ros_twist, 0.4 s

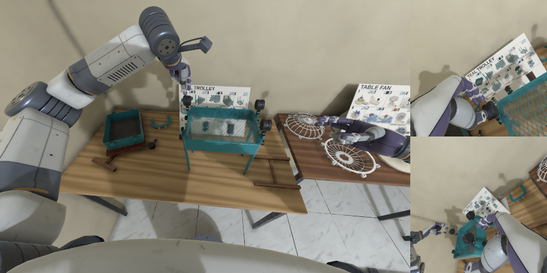R 425 -330 400, 0 100 0, 94 0 -34, 79, tips 15 0 124, 24 93 125, 6 94 126, -10 40 66, -22 39 60. L 597 119 401, 0 -2 -100, -100 -1 0, 17, tips 15 -31 125, 24 -62 126, 6 -63 126, -10 -40 66, -21 -39 60. Base. Head 5 49. Camera 128 6 678, 65 5 -76, 8 -100 0

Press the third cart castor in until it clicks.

right_twist: {linear: {x: 0.000, y: 0.000, z: 0.000}, angular: {x: 0.00, y: 0.00, z: 0.00}}
right_gripper: {position: 0.079}
right_thumb: {thumb_x: 0.000, thumb_y: 0.000, thumb_z: 0.000}
right_index: {index_x: 0.000, index_y: 0.000, index_z: 0.000}
right_middle: {middle_x: 0.000, middle_y: 0.000, middle_z: 0.000}
right_ring: {ring_x: 0.000, ring_y: 0.000, ring_z: 0.000}
right_little: {little_x: 0.000, little_y: 0.000, little_z: 0.000}
left_twist: {linear: {x: 0.001, y: -0.001, z: -0.020}, angular: {x: 0.03, y: 0.00, z: 0.00}}
left_gripper: {position: 0.017}
left_thumb: {thumb_x: 0.000, thumb_y: 0.000, thumb_z: 0.000}
left_index: {index_x: 0.000, index_y: 0.000, index_z: 0.000}
left_middle: {middle_x: 0.000, middle_y: 0.000, middle_z: 0.000}
left_ring: {ring_x: 0.000, ring_y: 0.000, ring_z: 0.000}
left_little: {little_x: 0.000, little_y: 0.000, little_z: 0.000}
cmd_vel: {linear: {x: 0.000, y: 0.000}, angular: {z: 0.000}}
head: {pan: 0.00, tilt: 0.00}
